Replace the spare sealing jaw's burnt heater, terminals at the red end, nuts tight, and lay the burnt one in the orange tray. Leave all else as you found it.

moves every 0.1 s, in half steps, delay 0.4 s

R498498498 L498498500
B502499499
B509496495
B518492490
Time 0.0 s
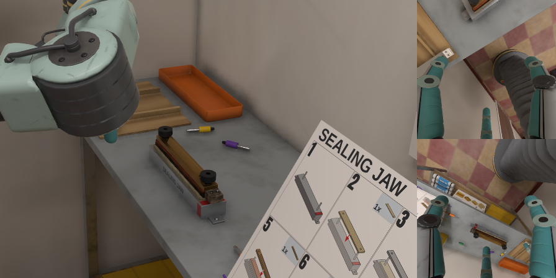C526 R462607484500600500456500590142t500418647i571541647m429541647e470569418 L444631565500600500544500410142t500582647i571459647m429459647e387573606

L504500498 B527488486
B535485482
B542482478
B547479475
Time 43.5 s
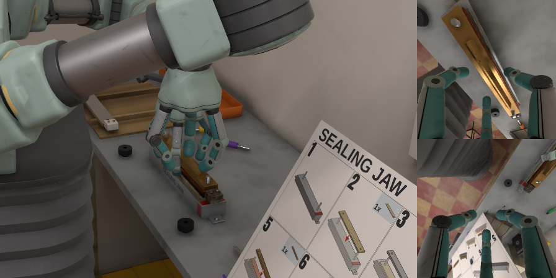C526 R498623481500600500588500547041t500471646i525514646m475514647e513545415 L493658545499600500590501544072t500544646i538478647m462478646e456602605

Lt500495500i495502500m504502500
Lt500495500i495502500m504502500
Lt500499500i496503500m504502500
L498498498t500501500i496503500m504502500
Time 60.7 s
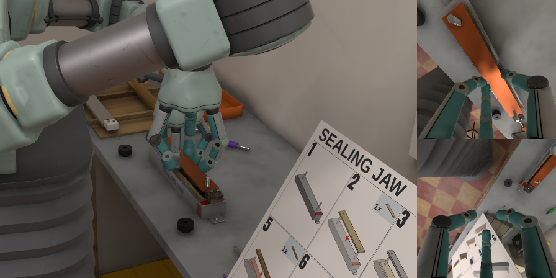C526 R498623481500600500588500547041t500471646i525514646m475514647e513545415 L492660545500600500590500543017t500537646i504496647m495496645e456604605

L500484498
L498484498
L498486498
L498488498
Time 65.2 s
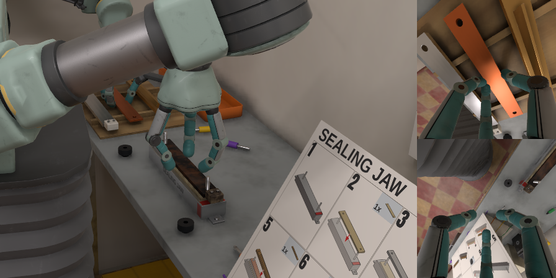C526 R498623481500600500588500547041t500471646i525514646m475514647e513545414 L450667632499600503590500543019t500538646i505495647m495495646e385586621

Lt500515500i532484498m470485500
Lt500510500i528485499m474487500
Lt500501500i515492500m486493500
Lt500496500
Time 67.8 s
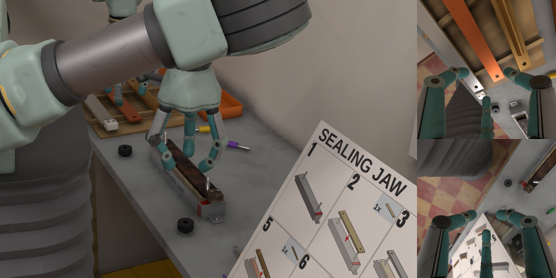C526 R498623481500600500588500547041t500471646i525514646m475514647e513545415 L460654612500600501590500543072t500544647i538478646m462478647e389586622

L566492356
L566494356
L566498356
L563498362
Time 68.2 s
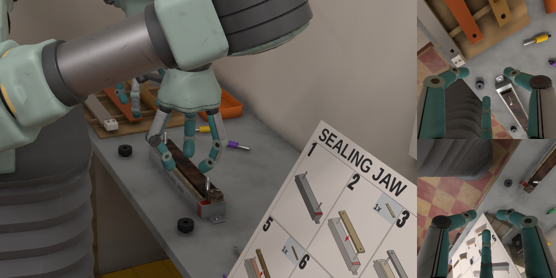C526 R498624481500600500588500547041t500471646i525514646m475514647e513545415 L472650588500600500590500543072t500544647i538478646m462478647e408589623

L560498370
L550498390
L538498411
L525498439
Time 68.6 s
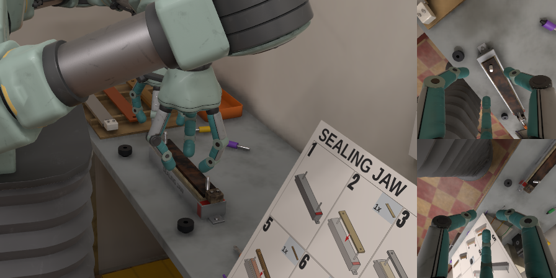C526 R498623481500600500588500547041t500471646i525514646m475514647e513545415 L484649563500600500590500543072t500544647i538478646m462478647e435593617

L516498460
L508498479
hold
hold
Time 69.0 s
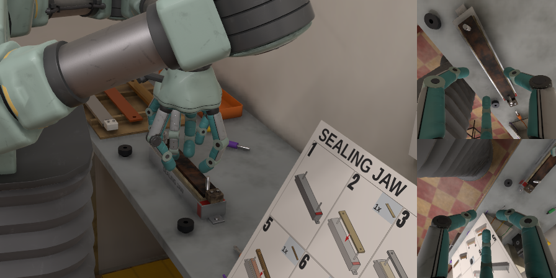C526 R498623481500600500588500547041t500471646i525514646m475514647e513545415 L492649544500600500590500543072t500544647i538478646m462478647e457596606

hold
hold
hold
hold
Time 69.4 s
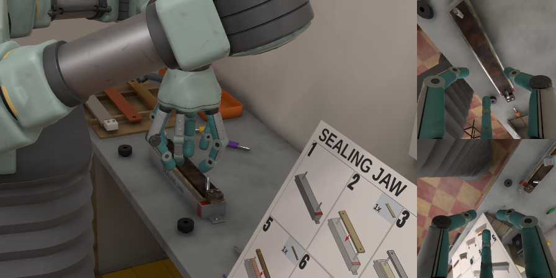C526 R498623481500600500588500547041t500471646i525514646m475514647e513545415 L494649540500600500590500543072t500544647i538478646m462478647e462597602

L498498500
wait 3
L498508498
L498520498
L498536498500498500500
L498544498
L498542498
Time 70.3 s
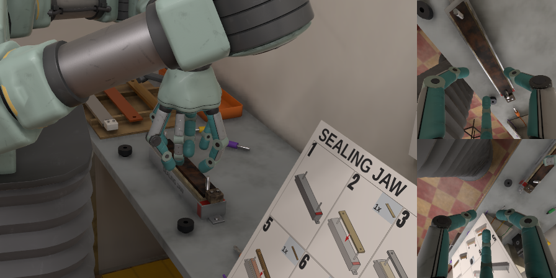C526 R498623481500600500588500547041t500471646i525514646m475514647e513545415 L494649541500600500590500543072t500544647i538478646m462478647e461597602

L498530498
L500514498
L498504498
hold
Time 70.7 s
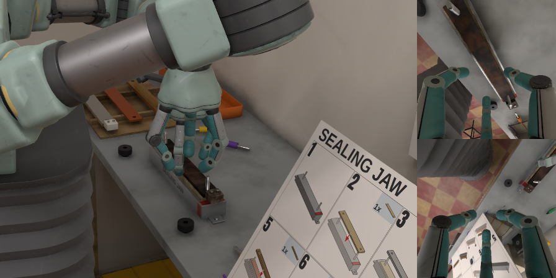C526 R498623481500600500588500547041t500471646i525514646m475514647e513545415 L494656541499600500590501544072t500544647i538478646m462478647e461600602

Lt500495500i497502501m504502500
Li496503501m504503500
Lt500495500i496503500m505503500
Lt500494500i495503500m505503500
Lt500494500i495503500m505503500
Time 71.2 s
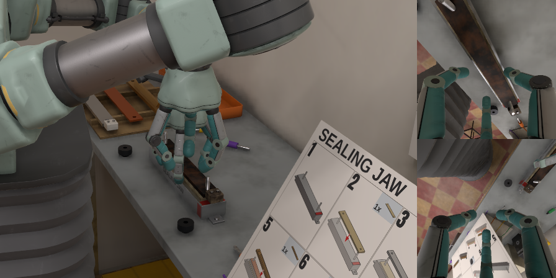C526 R498623481500600500588500547041t500471646i525514646m475514647e513545415 L494659541500600500590500544072t500544647i538478646m462478647e460603602

Lt500494500i495503500m505503500
Lt500501500i495503500m505503500
Li495503500m505503500
Li495503500m505503500
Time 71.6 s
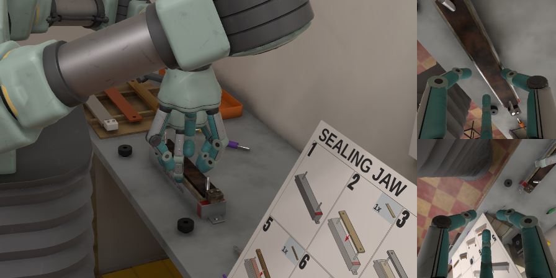C526 R498623481500600500588500547041t500471646i525514646m475514647e513545415 L494659541500600500590500544061t500538647i533481647m466481647e460603602

Li495503500m505503500
Li495503500m505503500
Li495503500m505503500
Li495503500m505503500
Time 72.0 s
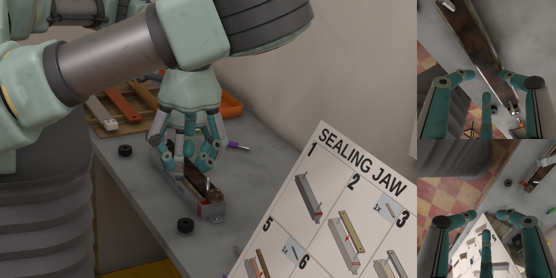C526 R498623481500600500588500547041t500471646i525514646m475514647e513545415 L494659541500600500590500544050t500535647i527484647m472484647e460603602

Li495503500m505503500
Li495503500m505503500
Li495503500m505503500
Li495503500m505503500
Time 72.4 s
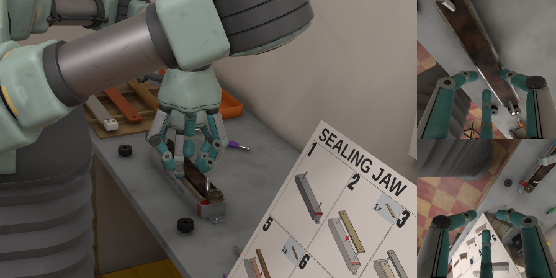C526 R498623481500600500588500547041t500471646i525514646m475514647e513545415 L494659541500600500590500544042t500537647i522488647m478487647e460603602

Li495503500m506503500
Li495503500m506503500
Li494503499m506503499
Li494503499m506503499
